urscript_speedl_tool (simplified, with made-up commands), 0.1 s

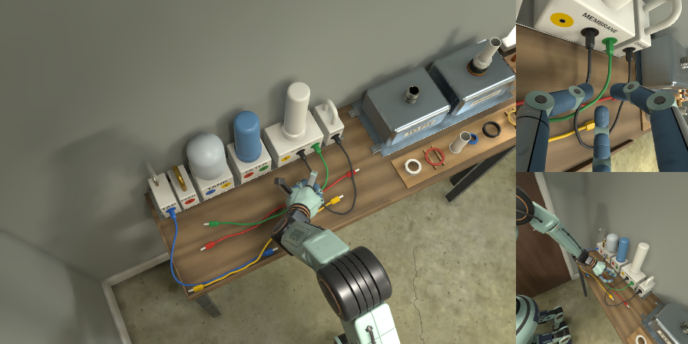R 144 1301 478, 28 58 76, 92 -38 -5, 23, tips 0 -19 146, 16 10 147, -17 9 147. Base. Camera 1414, 0 93 36, 100 1 0

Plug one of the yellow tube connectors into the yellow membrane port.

speedl(in_tool([-0.038, 0.001, -0.033, -0.35, -0.42, 0.43]), a=5)
rq_move(214)
set_thumb([0.000, 0.000, 0.000])
set_index([0.000, 0.000, 0.000])
set_middle([0.000, 0.000, 0.000])
set_base([0.000, 0.000, 0.00])
